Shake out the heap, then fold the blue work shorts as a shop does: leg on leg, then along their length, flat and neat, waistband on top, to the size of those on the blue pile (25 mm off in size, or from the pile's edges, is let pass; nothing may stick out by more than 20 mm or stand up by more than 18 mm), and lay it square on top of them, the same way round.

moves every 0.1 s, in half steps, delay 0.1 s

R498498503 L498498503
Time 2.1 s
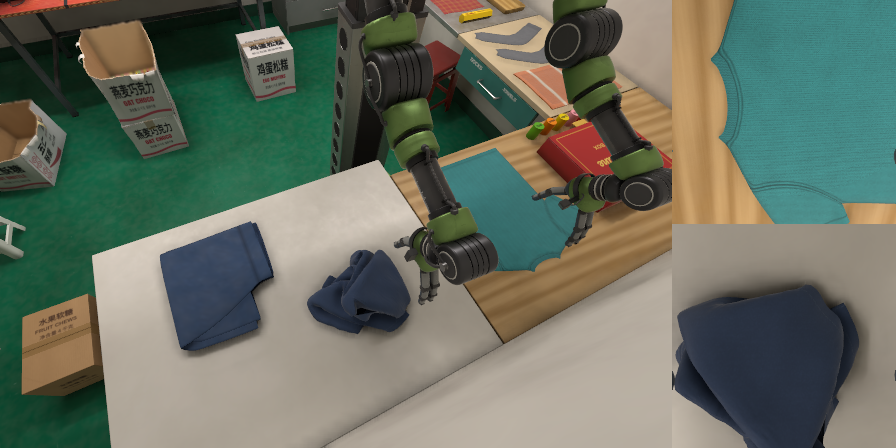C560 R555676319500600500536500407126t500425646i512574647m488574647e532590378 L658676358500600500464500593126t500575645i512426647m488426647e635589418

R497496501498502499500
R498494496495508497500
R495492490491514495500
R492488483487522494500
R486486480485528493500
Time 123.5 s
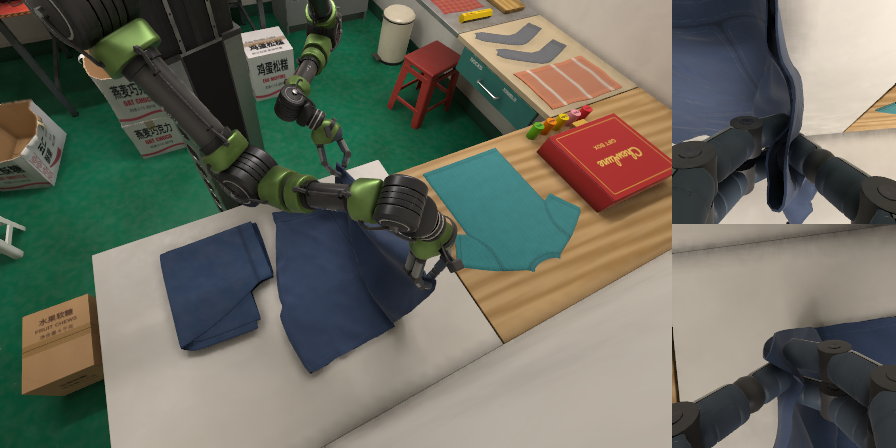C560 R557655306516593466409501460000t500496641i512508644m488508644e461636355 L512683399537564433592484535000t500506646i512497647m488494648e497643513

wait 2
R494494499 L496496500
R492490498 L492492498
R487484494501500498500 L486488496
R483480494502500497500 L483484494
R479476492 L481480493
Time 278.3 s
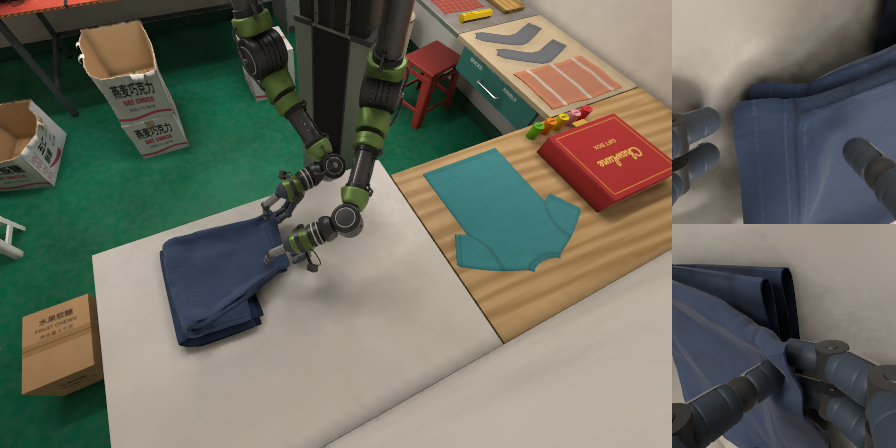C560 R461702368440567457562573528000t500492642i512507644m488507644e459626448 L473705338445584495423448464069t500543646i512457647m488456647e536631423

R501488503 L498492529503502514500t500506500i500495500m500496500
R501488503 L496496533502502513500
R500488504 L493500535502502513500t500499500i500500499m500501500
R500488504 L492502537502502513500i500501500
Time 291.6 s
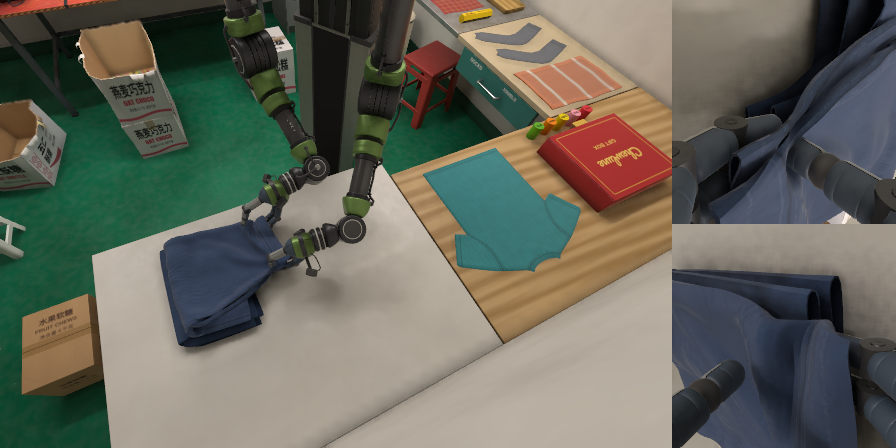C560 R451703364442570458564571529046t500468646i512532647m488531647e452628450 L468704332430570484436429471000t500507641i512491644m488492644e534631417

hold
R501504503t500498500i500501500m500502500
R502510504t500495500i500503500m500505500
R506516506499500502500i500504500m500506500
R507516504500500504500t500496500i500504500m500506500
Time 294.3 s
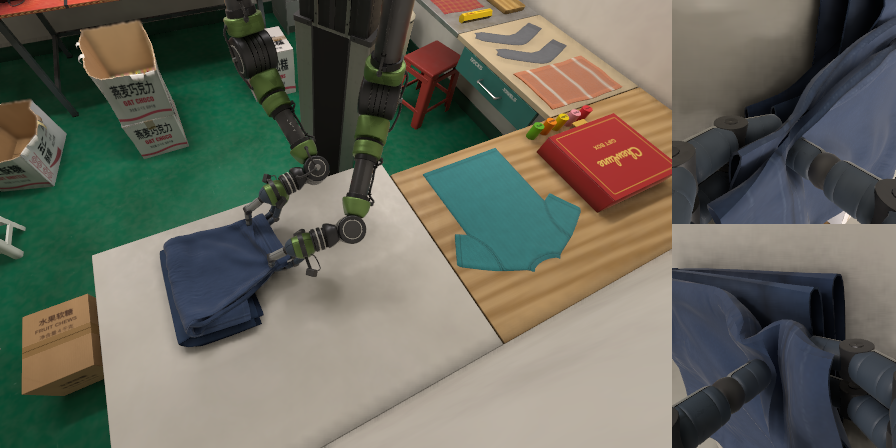C560 R451702364442570458564571529014t500487642i512518645m488517645e452628450 L468704332430570484436429471000t500507641i512491644m488492644e534631417

R507502504t500504500i500495499
R508502507t500500501i500498500m500499500
R508502507t500504500i500496500m500496500
R508502507
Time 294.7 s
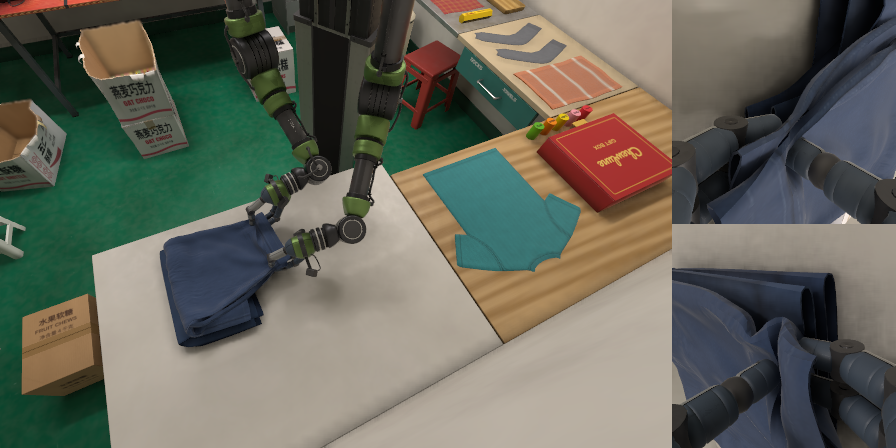C560 R452703364442570458564571529007t500489642i512514644m488514645e453627450 L468704332430570484436429471000t500507641i512491644m488492644e534631417

R509504505t500510496i500491497m500491497
R509504505t500513494i500488496m500488496
R507504504t500511495i500490497m500490496
Rt500508497i500493498m500493498
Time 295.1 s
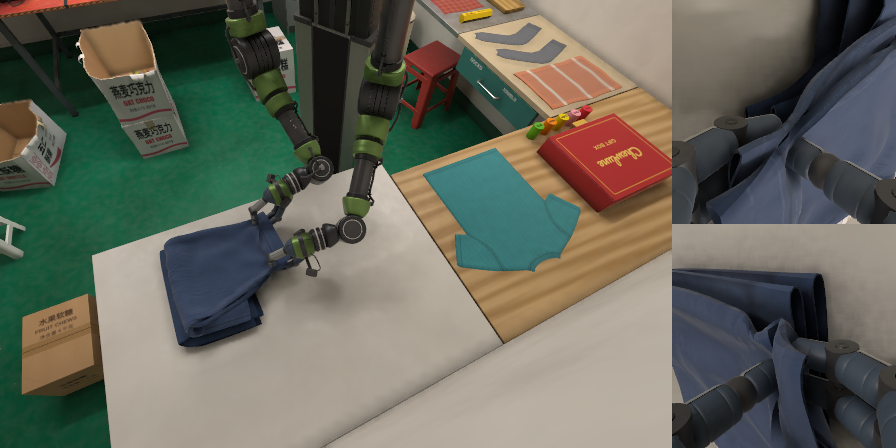C560 R454704365442570458564571529003t500492642i512511644m488511644e454627449 L468704332430570484436429471000t500507641i512491644m488492644e534631417

Rt500507498i500494499
Rt500505499i500496499m500496499
Rt500513494i500489496m500489496
Rt500523487i500481491m500481491
Rt500524486i500480491m500480491
hold
Rt500523486i500480491m500480491
hold
Ri500480490m500480490
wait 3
R499490502 L499490502
R499480502501500498500 L499478502499500497500
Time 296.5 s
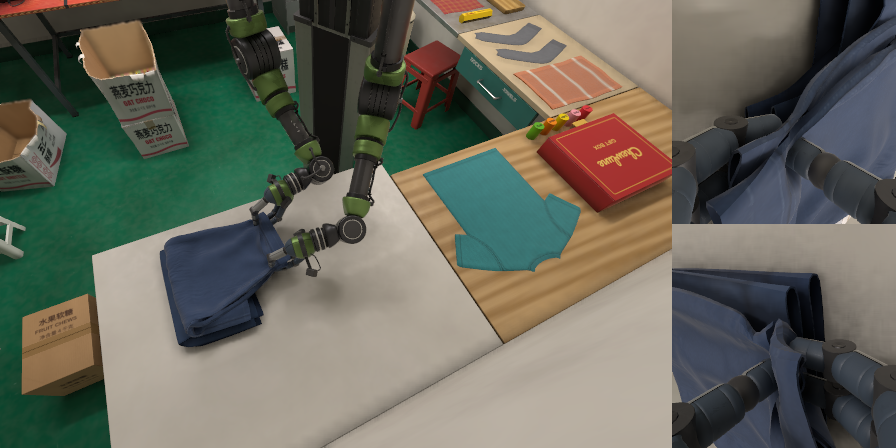C560 R454704365442570458564571529001t500492643i512511645m488511645e454627449 L468704332430570484436429471000t500507641i512491644m488492644e534631417

R496466502 L500464500500500496500
R495456501500500496500 L500452500
R489446498501500494500 L498442499503500495500
R486440496502500492500 L492436498504500493500
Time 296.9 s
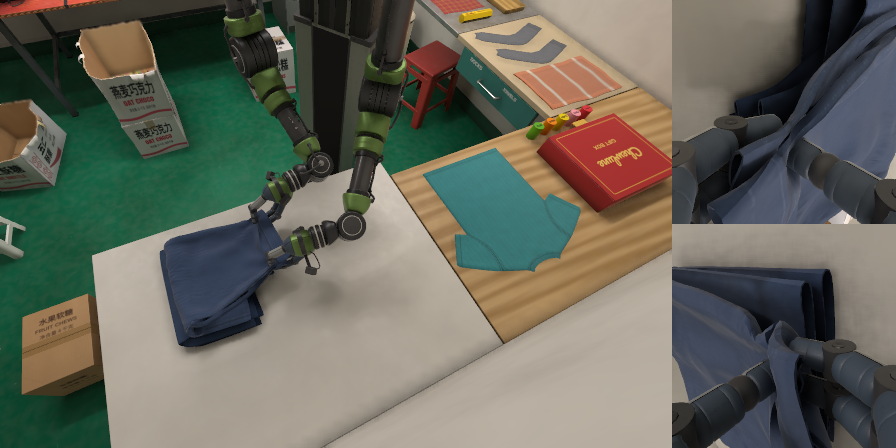C560 R453698365443571459566569530001t500492643i512511645m488511645e450629453 L468698332432571484434431471000t500507641i512491644m488492644e535631421

R481438493503500490500 L485432493503500490500m500518492
R475438492503500490500 L479434492503498490500
R473440491503500490500 L476434490503498490500i500519491
R473440491503500490500 L474434489503500490500
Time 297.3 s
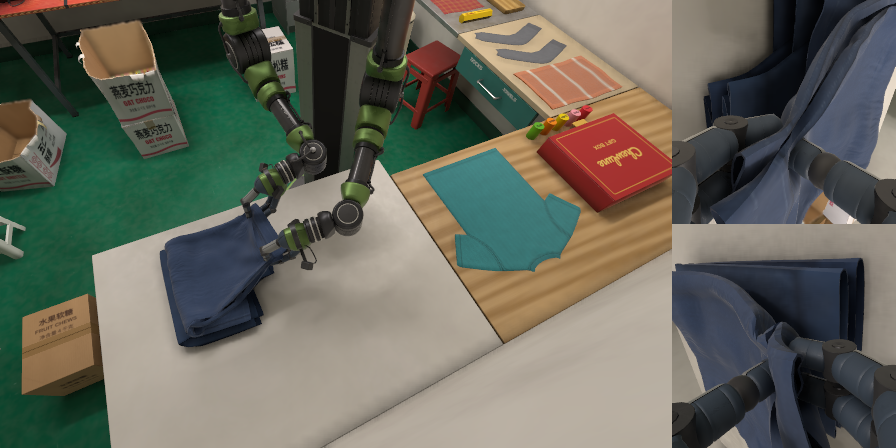C560 R450688363448576461569565532001t500492643i512511645m488511645e445630459 L466688330436575486431435469000t500507641i512491644m488492644e536631423

R473440491503500490500 L473434491503500490500
R473440491503500490500 L474434489503500490500t500479488
R473438491503500490500 L473434491506500490500m500518491
R473440491503500490500 L476434490506500490500
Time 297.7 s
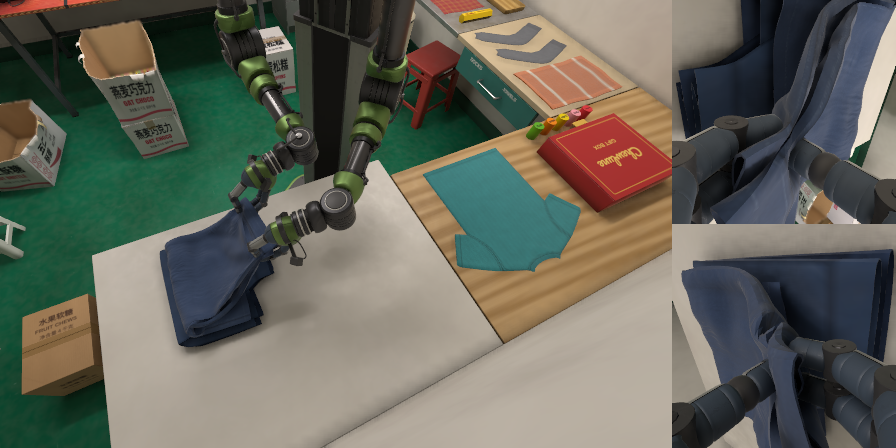C560 R446679361452580463573560533001t500493642i512511645m488511645e442630462 L462677328440579488427440467000t500507641i512491644m488492644e536631421

R476444490505500491500 L476438490503500490500
R477448491504500493500 L479444492503500490500
R481456493503500495500 L483452494
R486466496500500496500 L489464495503500495500
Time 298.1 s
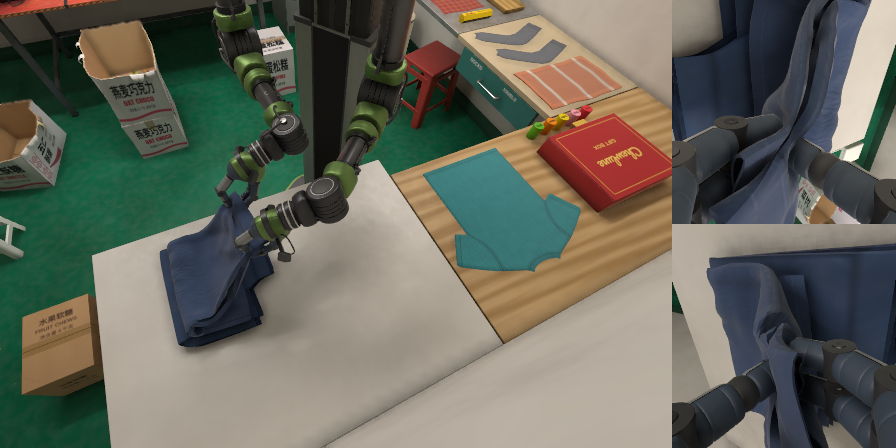C560 R442669359457583465576555535001t500493642i512511645m488511645e441631462 L458667326445583490424445465000t500507641i512491645m488492644e535631418

R491480499 L492478498
hold
hold
hold
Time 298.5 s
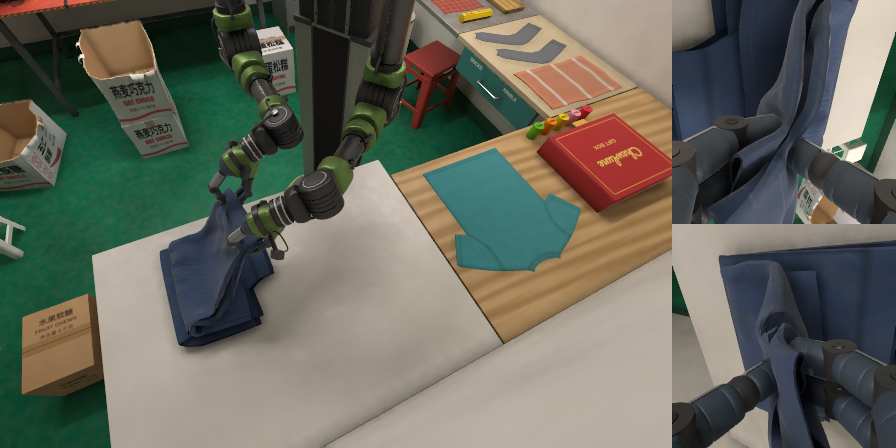C560 R440666359458584465577553535001t500493642i512511645m488511645e441631463 L456664326446584491423447465000t500507641i512491645m488492644e534631416

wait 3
R497490501501500498500 L497490501
R494482499 L494480499501500498500
R487468494502502497500 L488466497
R483460494 L483456494500500496500
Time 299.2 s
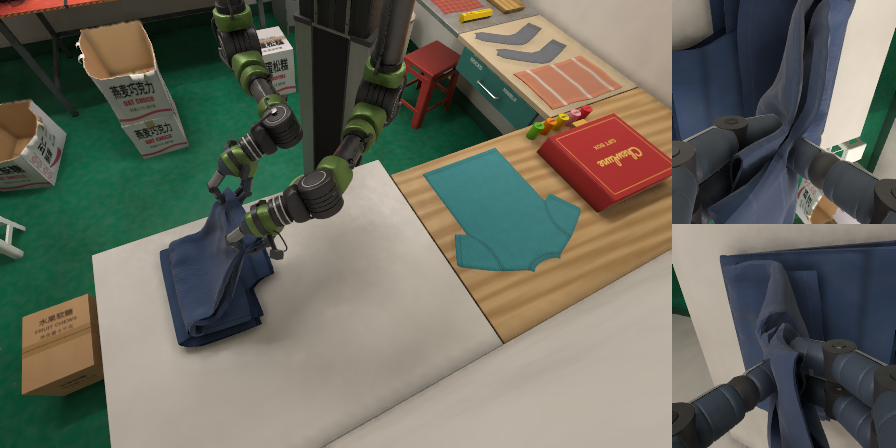C560 R440665358458584466577553536001t500493642i512511645m488511645e441631462 L456662325447584491423447465000t500507641i512491645m488492644e534631415

R477448491502500497500 L479448492500500496500
R475444492502500497500 L476440490501500494500
R473440491501500494500 L475438492503500495500
R473440491501500494500 L476436490503500495500
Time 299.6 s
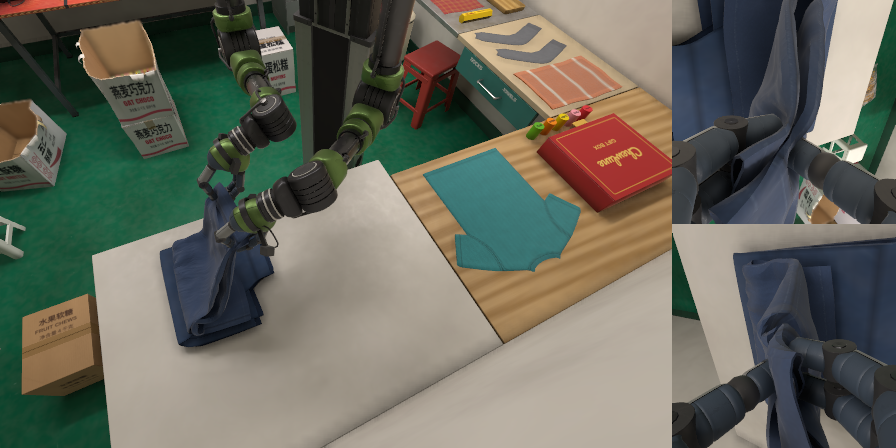C560 R436657356460586467579550536001t500493642i512511645m488511645e441630461 L452654324449586492421450464000t500507641i512491645m488492644e531631411

R474438489 L476436490
R474438489502500497500 L474434489502500497500
R476438490502500497500 L475436492503500495500
R475440492503500495500 L476436490501500494500
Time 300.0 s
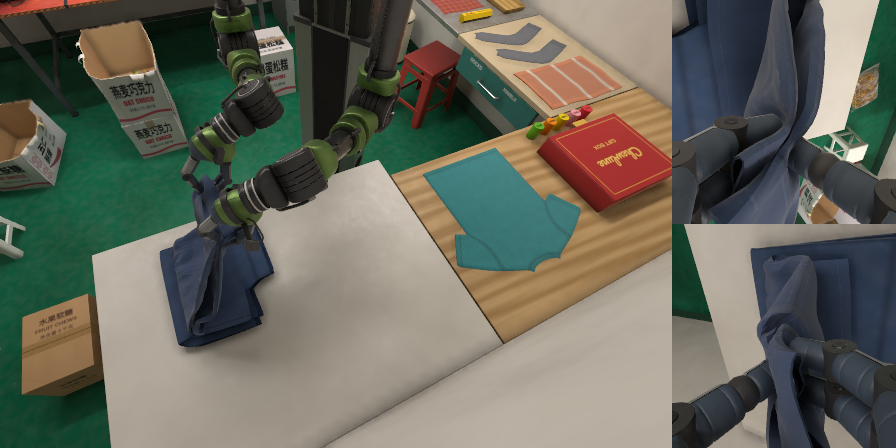C560 R432647354463587468580547537001t500493642i512511645m488511645e441630457 L448644322451587493420452463000t500507641i512490645m488492644e527630404

R475438492501500494500 L476436490501500494500
R475438492 L477436491
R484438495502500497500 L484434495502500497500
R496436500502502497500 L493432500502500497500
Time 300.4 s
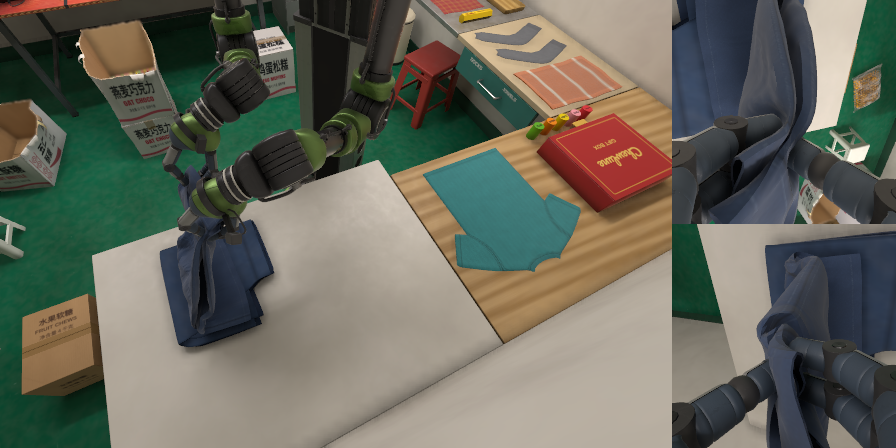C560 R428637352466589469581545537001t500493642i512511645m488511645e442629452 L444633320454589494419455463000t500507641i512490645m488492645e523628397

R504434505 L502430504502500497500
R508432507502500497500 L509432505502500497500
R509432508 L509430505
R509432505502500497500 L508430507500500496500
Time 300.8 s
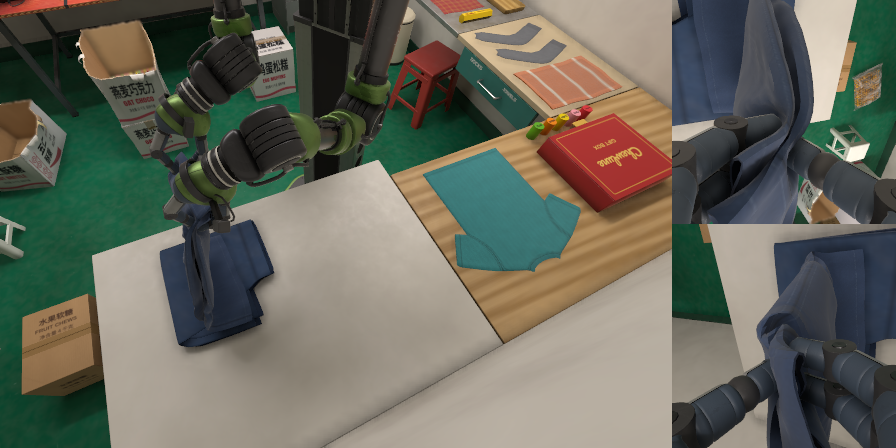C560 R428626352467590470582542538001t500493642i512511645m488511645e443628447 L444622320456590495418457462000t500507641i512490645m488492645e519626392

R509434505 L508430507
R509434505500500496500 L508430507500500496500
R508434507 L509430505502500497500
R508432507502500497500 L509430505
